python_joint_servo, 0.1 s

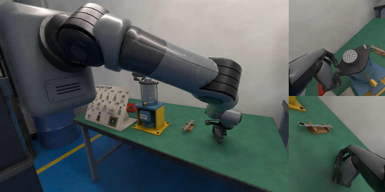R joints 40 58 -69 65 91 -21 -16, 627 -388 -2, 0 0 -100, 93 38 0, 1, tips 17 33 107, 25 57 108, 6 45 64, -14 42 56. L joints 95 65 -98 124 55 -61 89, 571 76 315, 0 0 -100, -100 5 0, 5, tips 17 -31 107, 25 -61 109, 6 -44 68, -13 -40 60. Torso joints 680. Base. Camera -94 -499 456, 74 61 -27, 62 -78 -8
right.servo_j([0.702, 1.005, -1.198, 1.143, 1.582, -0.367, -0.273])
right.gripper.move(0.001)
right.move_thumb(0.017, 0.033, 0.107)
right.move_index(0.025, 0.057, 0.108)
right.move_middle(0.006, 0.045, 0.064)
right.move_ring(-0.014, 0.042, 0.056)
left.servo_j([1.658, 1.136, -1.709, 2.161, 0.953, -1.073, 1.561])
left.gripper.move(0.005)
left.move_thumb(0.017, -0.031, 0.107)
left.move_index(0.025, -0.061, 0.109)
left.move_middle(0.006, -0.044, 0.068)
left.move_ring(-0.013, -0.040, 0.060)
torso.move(0.680)
base.move(0.000, 0.000, 0.000)

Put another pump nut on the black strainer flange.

right.servo_j([0.703, 1.002, -1.198, 1.139, 1.584, -0.369, -0.277])
right.gripper.move(0.000)
right.move_thumb(0.018, 0.040, 0.104)
right.move_index(0.024, 0.050, 0.105)
right.move_ring(-0.013, 0.042, 0.056)
left.servo_j([1.695, 0.975, -1.683, 2.092, 1.065, -1.431, 2.016])
left.gripper.move(0.004)
left.move_index(0.025, -0.060, 0.109)
left.move_middle(0.006, -0.044, 0.074)
left.move_ring(-0.013, -0.040, 0.066)
